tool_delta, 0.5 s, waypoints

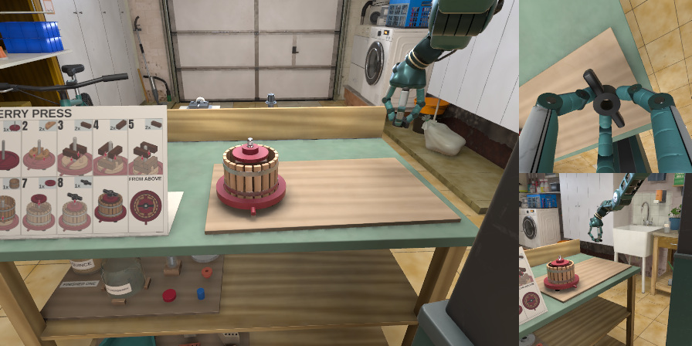R 410 279 860, 0 100 0, 56 0 -83, 30, tips 0 -22 152, 21 12 153, -20 12 152. Base. Camera 458, 0 47 88, 100 0 0

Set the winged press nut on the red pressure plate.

R494498488500500498485t500512495i485490493m514495494 B500500500
